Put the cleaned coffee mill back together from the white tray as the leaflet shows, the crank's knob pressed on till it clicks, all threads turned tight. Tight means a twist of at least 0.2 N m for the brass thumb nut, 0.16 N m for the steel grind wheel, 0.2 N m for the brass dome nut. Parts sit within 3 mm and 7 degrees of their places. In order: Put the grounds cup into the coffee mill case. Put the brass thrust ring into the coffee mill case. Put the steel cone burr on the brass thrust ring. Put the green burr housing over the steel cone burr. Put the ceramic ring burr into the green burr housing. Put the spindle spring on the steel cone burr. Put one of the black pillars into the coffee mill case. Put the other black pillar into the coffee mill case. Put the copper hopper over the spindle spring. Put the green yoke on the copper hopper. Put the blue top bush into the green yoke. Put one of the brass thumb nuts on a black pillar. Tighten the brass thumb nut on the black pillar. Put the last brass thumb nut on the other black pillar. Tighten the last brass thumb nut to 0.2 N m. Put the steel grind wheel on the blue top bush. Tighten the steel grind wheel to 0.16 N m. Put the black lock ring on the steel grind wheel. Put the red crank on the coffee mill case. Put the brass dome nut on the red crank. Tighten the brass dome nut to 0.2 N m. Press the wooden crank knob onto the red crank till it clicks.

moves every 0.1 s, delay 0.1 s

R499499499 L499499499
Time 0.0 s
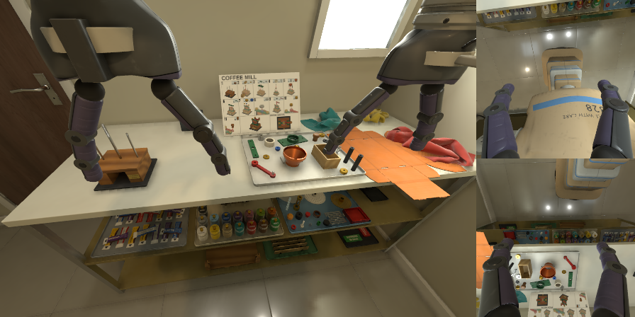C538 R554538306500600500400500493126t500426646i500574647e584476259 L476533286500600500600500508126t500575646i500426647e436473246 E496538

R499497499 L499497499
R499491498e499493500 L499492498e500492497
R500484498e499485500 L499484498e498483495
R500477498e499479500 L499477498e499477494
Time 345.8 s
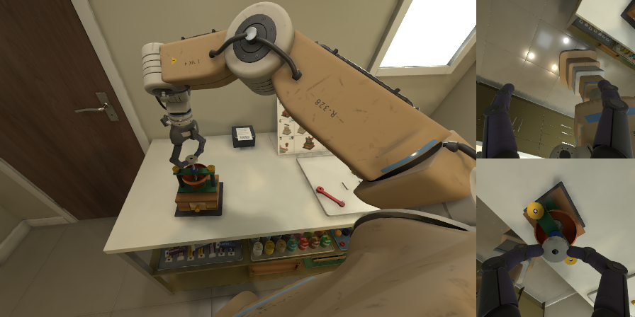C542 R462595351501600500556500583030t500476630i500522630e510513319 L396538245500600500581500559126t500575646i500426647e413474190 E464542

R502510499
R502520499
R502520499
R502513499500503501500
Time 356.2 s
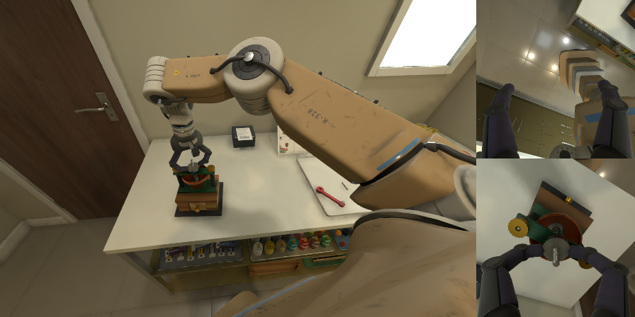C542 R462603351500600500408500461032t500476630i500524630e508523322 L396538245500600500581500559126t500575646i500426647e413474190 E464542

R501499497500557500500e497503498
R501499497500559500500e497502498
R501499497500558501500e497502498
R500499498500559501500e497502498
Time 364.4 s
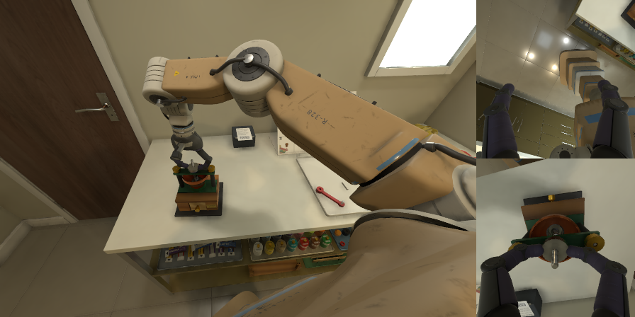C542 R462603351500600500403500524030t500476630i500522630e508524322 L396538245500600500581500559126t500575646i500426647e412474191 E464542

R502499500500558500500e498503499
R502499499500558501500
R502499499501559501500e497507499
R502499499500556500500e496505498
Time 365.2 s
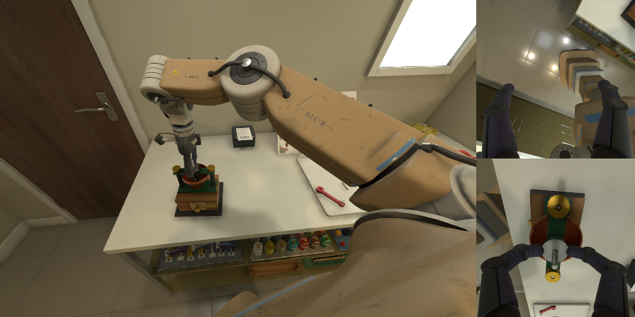C542 R462603351500600500494500600030t500476630i500522630e507525322 L396538245500600500581500559126t500575646i500426647e413474190 E464542

Rt500506498i500491496
R502499499501498500500t500500501i500499500
R502499499501489500500t500498500i500502500
R502499498500478500500t500496500i500504500
R502499498500462501500t500494500i500507500
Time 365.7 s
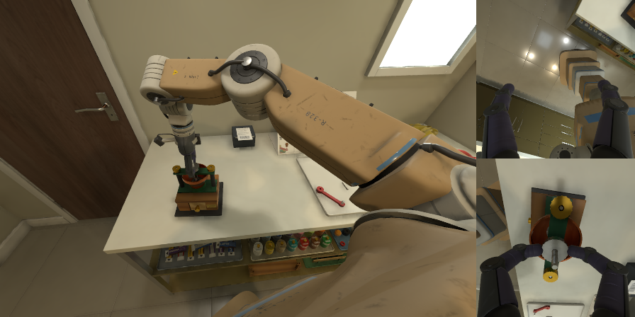C542 R462603351501600500483500599034t500474630i500524631e507525322 L396538245500600500581500559126t500575646i500426647e413474191 E464542

R502499499500448501500t500494500i500507500
R503499499500440500500t500497500i500504500
R502499499500441500500t500500499
R502499499500440500500t500501500e499496498
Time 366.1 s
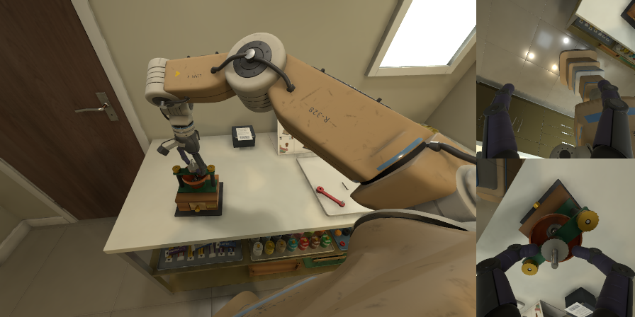C542 R462603351500600500421500562046t500468630i500531631e509521322 L396538245500600500581500559126t500575646i500426647e413474190 E464542

R502498499500439500500t500501500i500499500e498500498
R502498498500440500500e498502499
R502499498500441500500
R502499499500441500500e497504499
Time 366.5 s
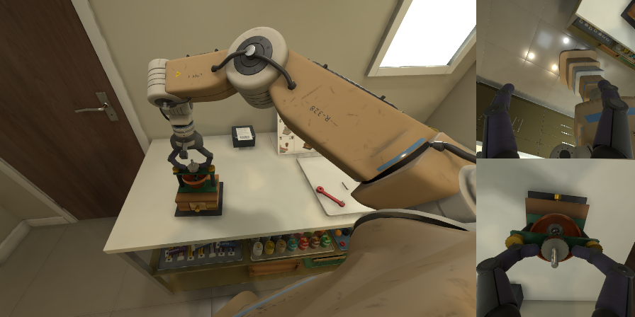C542 R462603351500600500402500480044t500469630i500530631e510520322 L396538245500600500581500559126t500575646i500426647e413474191 E464542

R502499499500441500500
R502499499500441500500e496504498
R502499499500440500500e496504498
R502500499500439500500e496504498
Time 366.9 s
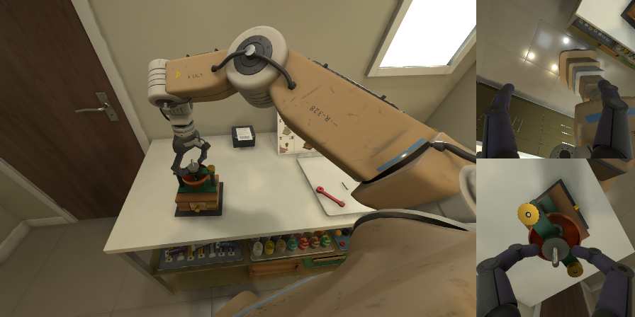C542 R462603351500600500451500413044t500469630i500530631e509520322 L396538245500600500581500559126t500575646i500426647e413474190 E464542

R502499499500439500500e497502498
R502498499500440500500e496504498
R502498499500440500500
R502499499500441500500e498502499
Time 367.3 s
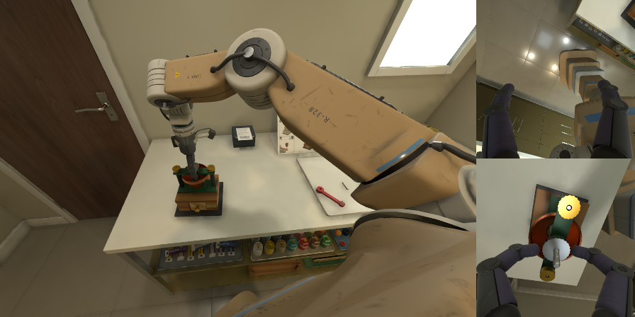C542 R462603351500600500534500406044t500469630i500530631e509520322 L396538245500600500581500559126t500575646i500426647e413474190 E464542

R502499499500440500500e498505500
R502499499500439500500
R502499499500441500500e498500498
R502499499500440500500e498503499
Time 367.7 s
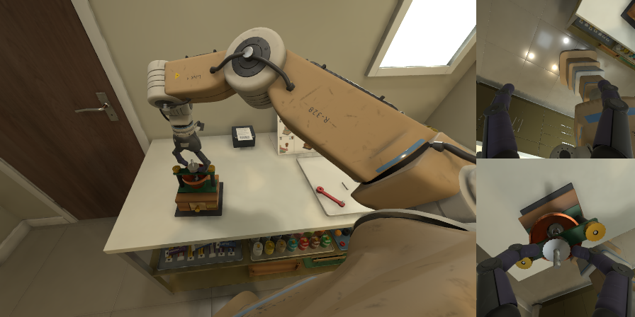C542 R462603351501600500594499465044t500469630i500530631e509520321 L396538245500600500581500559126t500575646i500426647e413474190 E464542

R502499498500440500500e498505500
R502499499500439500500e499503500
R502499499500440500500e499502500
R502499499500440500500
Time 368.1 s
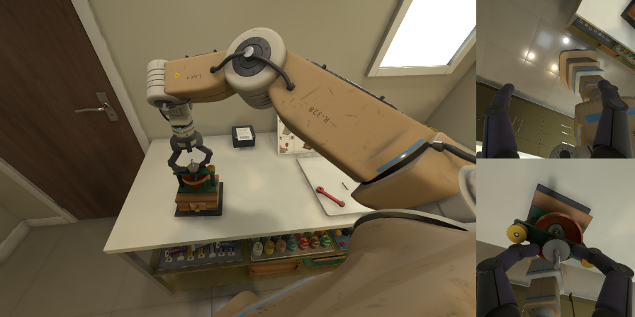C542 R462603351501600500588499548044t500469630i500530631e509520322 L396538245500600500581500559126t500575646i500426647e413474190 E464542

R502499499500439500500
R502499499500440500500
R502498499499444500500
R502498499499463500500
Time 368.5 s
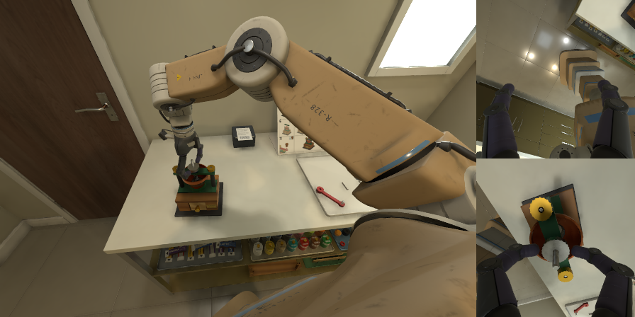C542 R462604351501600501520499598044t500469630i500530631e510517321 L396538245500600500581500559126t500575646i500426647e412474190 E464542

hold
R501499499500498501500
hold
hold
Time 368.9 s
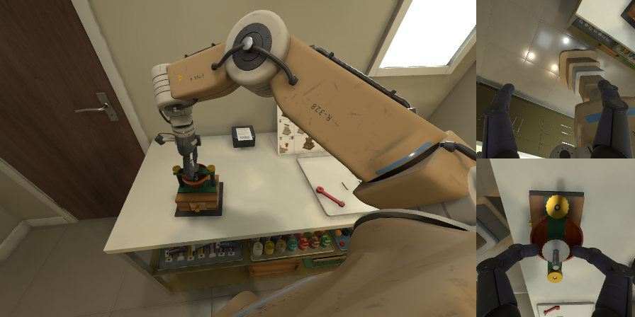C542 R462604351500600500498500600044t500469630i500530631e510515320 L396538245500600500581500559126t500575646i500426647e412474190 E464542

Rt500507500i500495500
hold
Ri500495500
Rt500503500i500495500
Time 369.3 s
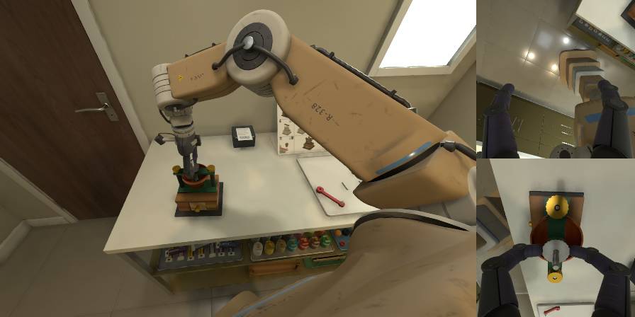C542 R462604351500600500498500600034t500475630i500526631e510515320 L396538245500600500581500559126t500575646i500426647e412474190 E464542

Rt500497500i500495500
Rt500501498i500493497
Rt500506496i500487493
R502499499t500511495i500482490
R502498499500502500500
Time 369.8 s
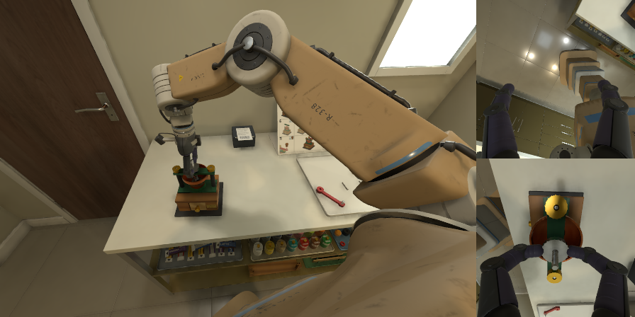C542 R462604351500600500498500600030t500476629i500523630e510515320 L396538245500600500581500559126t500575646i500426647e413474190 E464542

R502498499500515500500t500511496i500482492
R502498499501530500500
R502498499501544500500
R501498499500554500500
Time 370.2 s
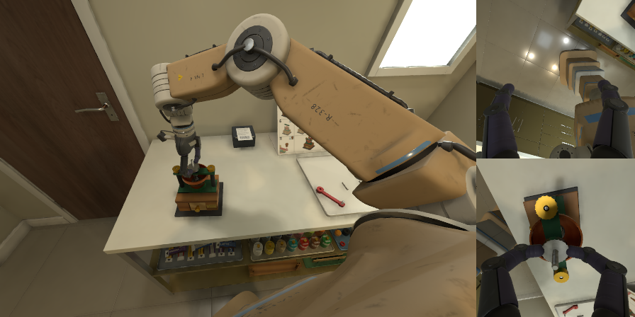C542 R462604351500600500527500596029t500476629i500522630e510516321 L396538245500600500581500559126t500575646i500426647e413474190 E464542

R501498499500558500500
R501499498500559500500
R501499498501560500500e492518499
R501498498500558500500e493513498
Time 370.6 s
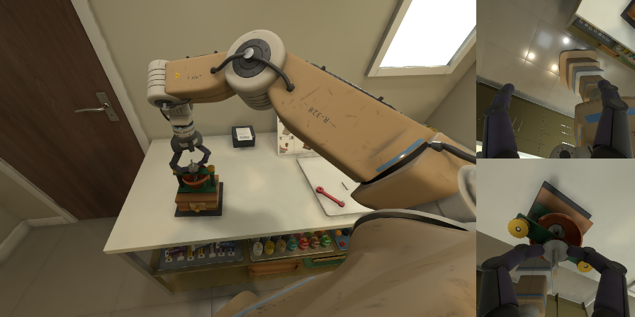C542 R462604351500600500589500545029t500477629i500522631e509521322 L396538245500600500581500559126t500575646i500426647e412474190 E464542

R501499498500559500500e494508497
R501499498500559500500e496503497
R501499498500559500500e496503497
R500499498500560500500e496502497
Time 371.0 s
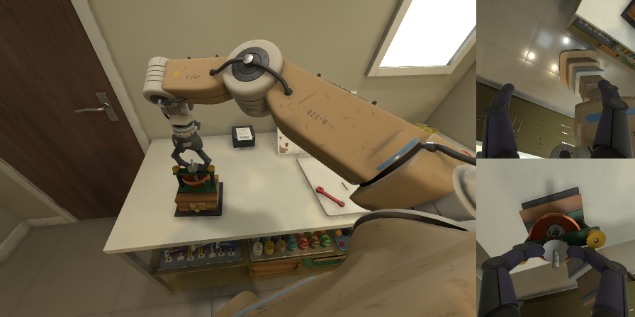C542 R462603351500600500593500463029t500477629i500523631e508523322 L396538245500600500581500559126t500575646i500426647e412474191 E464542

R500499498500559500500e496502497
R500498498500558500500e497500497
R500498498500558500500e497500497
R500499499500558500500e497500497
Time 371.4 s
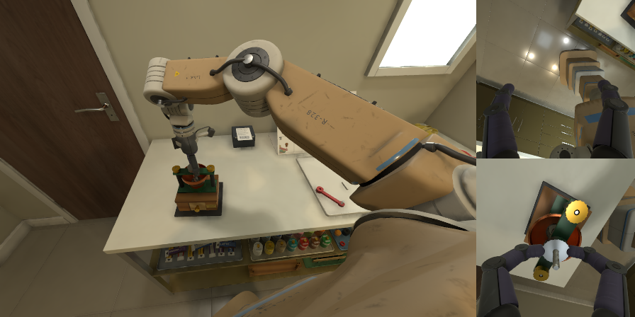C542 R462604351500600499533499406029t500477629i500523631e508524322 L396538245500600500581500559126t500575646i500426647e412474191 E464542

R500499499500559500500
R500498499501559500500e497503498
R500499499500558500500e497500497
R500499499500558500500e498499498
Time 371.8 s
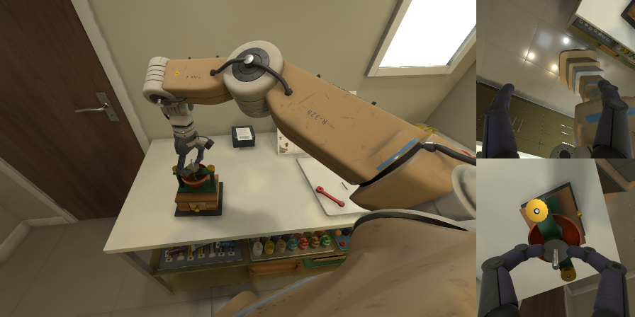C542 R462604351500600500452500412029t500477629i500523631e508524323 L396538245500600500581500559126t500575646i500426647e412474191 E464542

R500498499500559500500
R500499500500559500500e497502498
R501499500500558500500
R501498500501559500500e499500499
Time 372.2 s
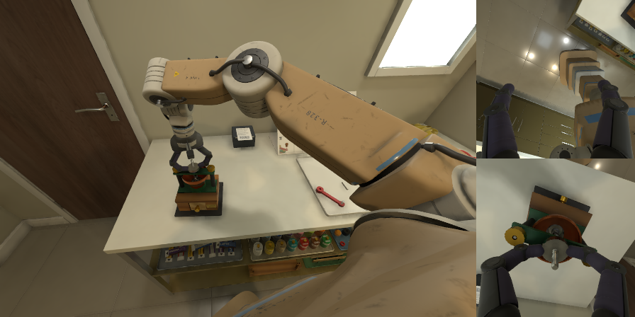C542 R462604351500600500402500478029t500476629i500522631e508524322 L396538245500600500581500559126t500575646i500426647e412474191 E464542

R501499500501560500500e499500499
R501499500500558501500e499500499
R502499500500559501500e498503499
R502499500500560500500e498502499
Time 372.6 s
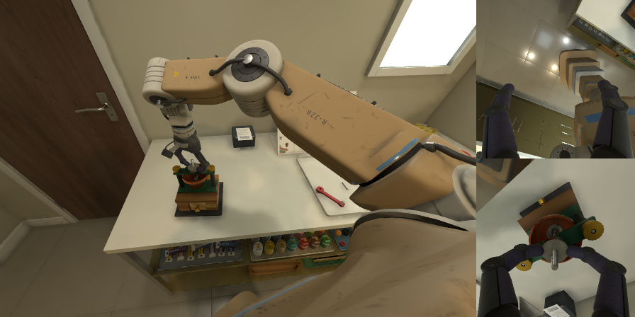C542 R462604351500600500420500559029t500476630i500522631e508524322 L396538245500600500581500559126t500575646i500426647e412474191 E464542

R501499499500558500500
R501498499501555500500
R502498499500536501500
hold
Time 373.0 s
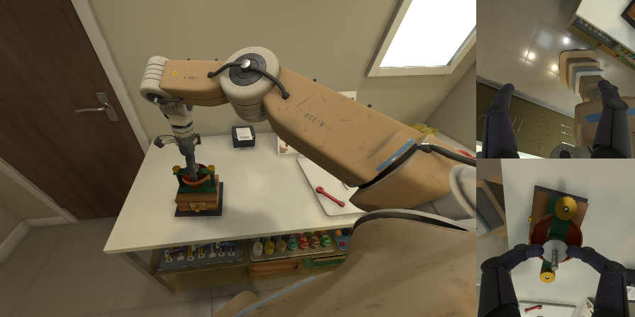C542 R462604351500600500486500599029t500476630i500522631e507526322 L396538245500600500581500559126t500575646i500426647e412474191 E464542

R502499499500502500500
hold
hold
R502497498t500509496i500486493
